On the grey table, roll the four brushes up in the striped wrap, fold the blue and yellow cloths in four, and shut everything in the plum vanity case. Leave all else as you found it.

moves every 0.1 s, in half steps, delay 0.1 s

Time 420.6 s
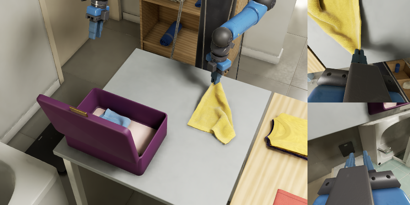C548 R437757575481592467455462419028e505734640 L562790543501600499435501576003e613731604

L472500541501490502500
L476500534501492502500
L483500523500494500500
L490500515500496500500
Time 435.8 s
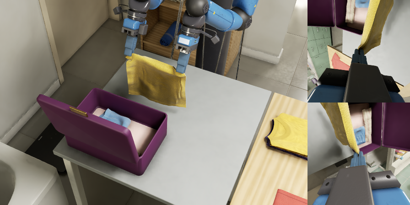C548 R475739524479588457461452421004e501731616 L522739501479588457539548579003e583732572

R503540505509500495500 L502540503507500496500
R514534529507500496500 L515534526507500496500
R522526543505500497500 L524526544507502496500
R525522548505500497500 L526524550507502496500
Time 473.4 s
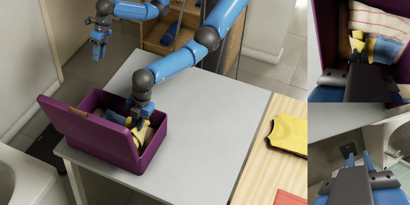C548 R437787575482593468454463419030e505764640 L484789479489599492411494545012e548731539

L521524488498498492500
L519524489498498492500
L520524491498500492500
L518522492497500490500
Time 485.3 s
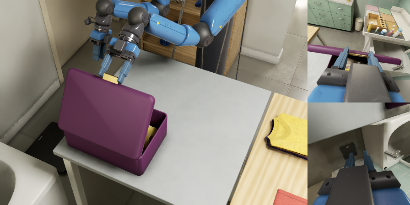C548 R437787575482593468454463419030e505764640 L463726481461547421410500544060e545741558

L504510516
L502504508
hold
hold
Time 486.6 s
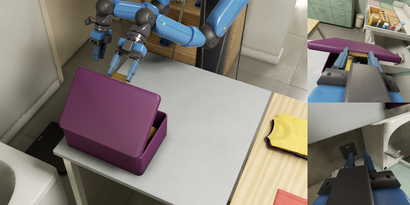C548 R437787575482593468454463419030e505764640 L469736492462549422410500544060e554749566

L511534528505500497500
L511536528
L510538526505500497500
L509538525
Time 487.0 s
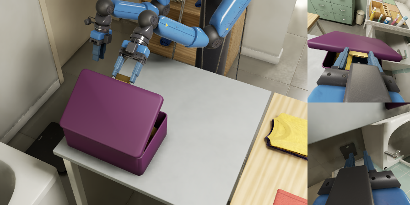C548 R437787575482593468454463419030e505764640 L472744498462552423410500544060e558753570

L508538523506500499500
L508540523505500497500
L507540521506500499500
L506542519
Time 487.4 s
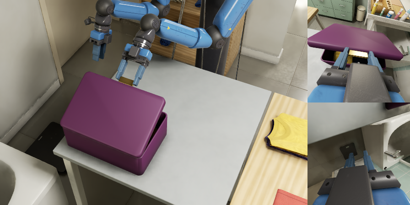C548 R437787575482593468454463419030e505764640 L474752503463555425410500544060e563755573

L505542518504500500500
L507544517506500499500
L506542515506500499500
L505544513506500499500
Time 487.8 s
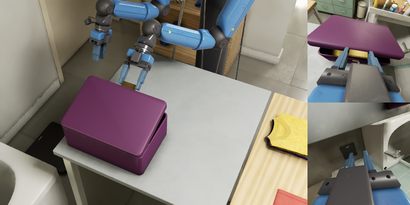C548 R437787575482593468454463419030e505764640 L476762506464557426410500544060e567757575

L504542511506500499500
L503538510
L502532508503500498500
L501526506
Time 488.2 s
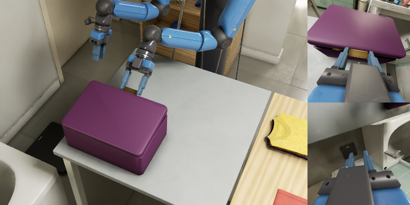C548 R437787575482593468454463419030e505764640 L476771508465559428410500543060e569758576

L501522506504500500500
L500518504
L500516504
hold
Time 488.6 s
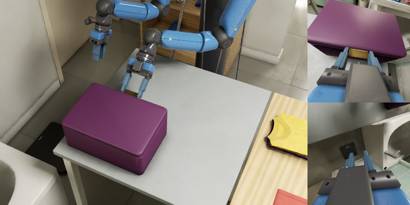C548 R437787575482593468454463419030e505764640 L477774509465560428410500543060e570759577

L500514504
R500500500
hold
L500512504505500497516
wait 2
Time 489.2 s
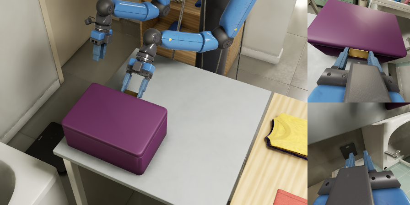C548 R438787575482593468454463419030e505764640 L477774509465560428410500543060e570759577

L500512504
hold
hold
hold
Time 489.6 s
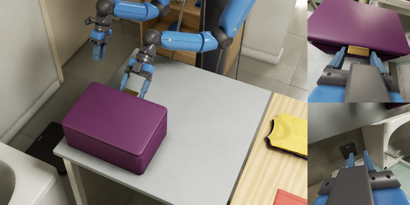C548 R437787575482593468454463419030e505764640 L476776509466561429410500543076e570759577

hold
hold
L500492500502502499500
L501480502505502497500
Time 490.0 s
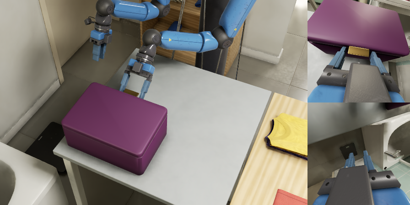C548 R437787575482593468454463419030e505764640 L477776509466562429410500544076e570759577

L504464503511500496500
L504452503518498492500
L501452497523498487500
L496458493526500485500
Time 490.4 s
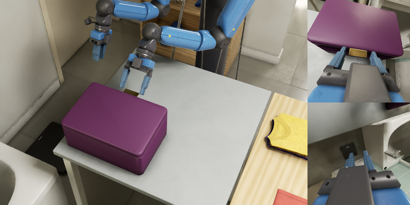C548 R437787575482593468454463419030e505764640 L477769510468569435410499544076e566757574

L493470488529502486500
L492480482529500486500
L493488479529500486500
L492492477529500486500
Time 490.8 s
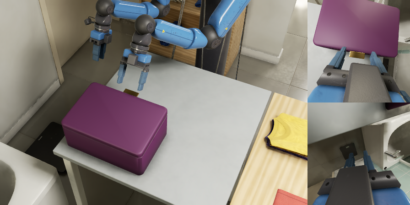C548 R437787575482593468454463419030e505764640 L476762507476584451410500544076e554750566

L489498476529500486500
L490506478529500486500
L493520483524500489500
L496532489515500494500
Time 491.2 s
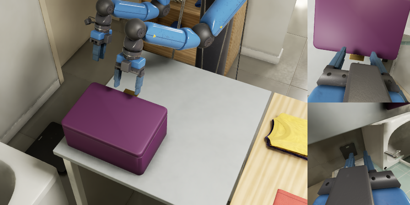C548 R437787575482593468454463419030e505764640 L474762502486595471410500544076e545739556

L497528495509500495500
L499518498
hold
hold
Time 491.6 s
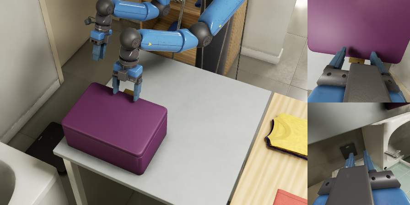C548 R437787575482593468454463419030e505764640 L473768500490597479410500544076e543737553

hold
hold
L500500500
hold
L500502500
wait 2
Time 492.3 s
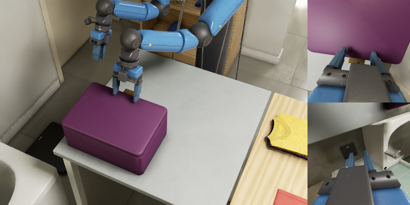C548 R437787575482593468454463419030e505764640 L473768500489597479410500544076e543737553

hold
L500500500
L500504500
L500506500
L500508500
L500510500
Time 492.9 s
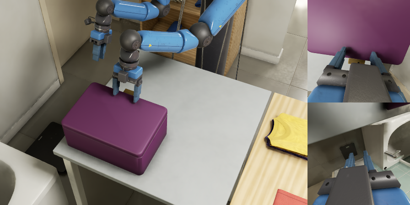C548 R437787575482593468454463419030e505764640 L473769500489597479410500544076e544737553

L500510500
L500508500
L500512500
L500516500
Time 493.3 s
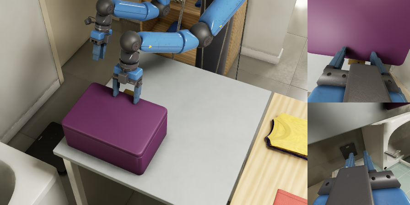C548 R438787575482593468454463419030e505764640 L473770500489597478410500544076e544737553

L500518500
L500522500
L500524500
L500524500
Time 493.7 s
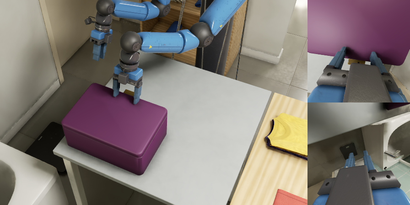C548 R438787575482593467454463419030e505764640 L473771500489597478410500544076e544737553

L500520500
L499518498
hold
hold
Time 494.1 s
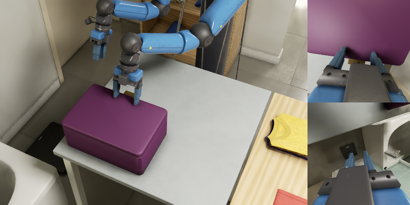C548 R438787575482593467454463419030e505764640 L473772500489597478410500544076e544738553

hold
L500510500
L500502500
L501486502
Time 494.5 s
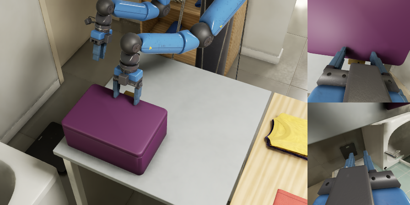C548 R438787575482593468454463419030e505764640 L473772500490597478410500544076e544738553

L503468505497500502500
L507458512491500505500
L511462519490500506500
L514470524486500508500
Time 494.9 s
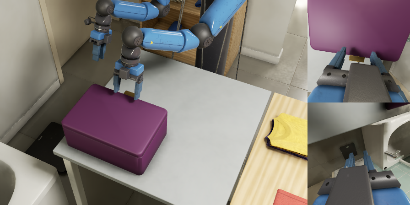C548 R437787575482593468454463419030e505764640 L474766502487596475410500544076e545739554

L514478529482500508500
L514484529482500508500
L514486524483500507500
L510490517490500506500
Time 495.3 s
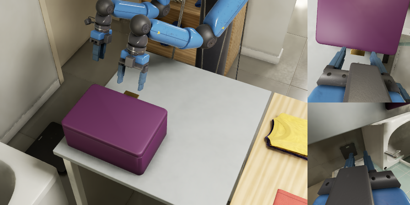C548 R437787575482593468454463419030e505764640 L477761509481590461410500544076e551747563

L506494510493500504500
L502498503
hold
hold
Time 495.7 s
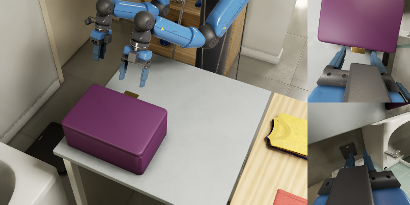C548 R437787575482593468454463419030e505764640 L478760510479589458410500544076e553748565

hold
L512498500
L526498501498500501500
L547498499495500503500
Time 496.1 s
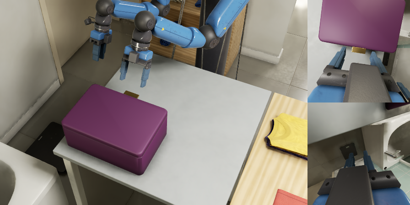C548 R437787575482593468454463419030e505764640 L480760510479589458410500544076e553748565

L565498498495502503500
L575496499495504503500
L578496500493502504500
L578498500492502502500
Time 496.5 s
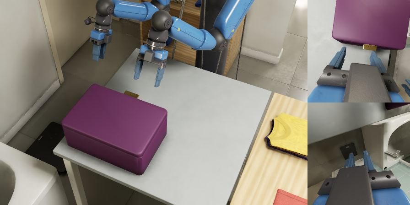C548 R437787575482593468454463419030e505764640 L494759510476586455411499546076e563754567

L577498498494502501500
L577496498495502503500
L579496497495502503500
L580496499492502502500
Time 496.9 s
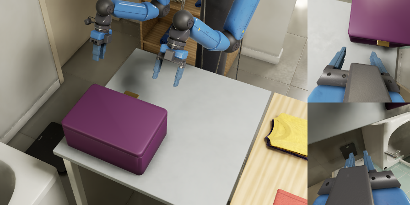C548 R437787575482593468454463419030e505764640 L511758510473583451412499547076e577760572

L577496498492502502500
L569498500495502503500
L559498499497502502500
L540498498497500502500
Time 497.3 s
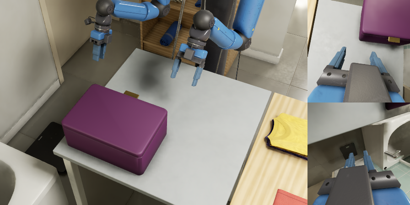C548 R437787575482593468454463419030e505764640 L528758510470580448413499549076e589763579

L524498498
L512500500
L503500501
hold
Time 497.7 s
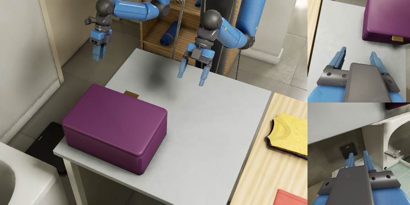C548 R437787575482593468454463419030e505764640 L533758509470579447413499549076e594764582

hold
hold
hold
hold
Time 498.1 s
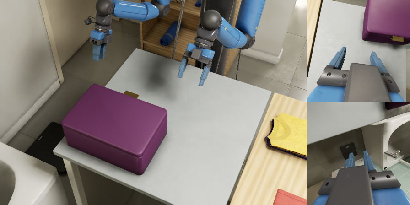C548 R437787575482593468454463419030e505764640 L532758509470579447413499549076e594764582

hold
hold
hold
hold
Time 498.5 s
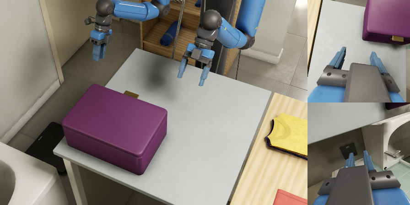C548 R437787575482593468454463419030e505764640 L532758509470579447413499549076e594764582

done
